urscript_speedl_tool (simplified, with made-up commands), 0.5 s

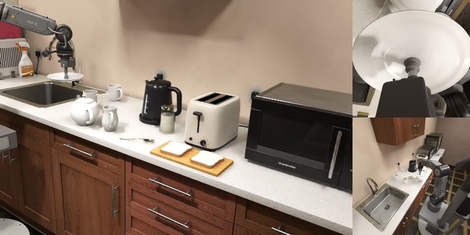R -476 330 1438, 0 100 0, 7 0 -100, 0. Base. Camera 1363, 2 32 95, 100 -5 0

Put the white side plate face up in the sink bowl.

speedl(in_tool([0.000, 0.000, 0.000, 0.00, 0.00, 0.00]), a=5)
rq_move(255)
set_base([0.000, 0.141, 0.000])
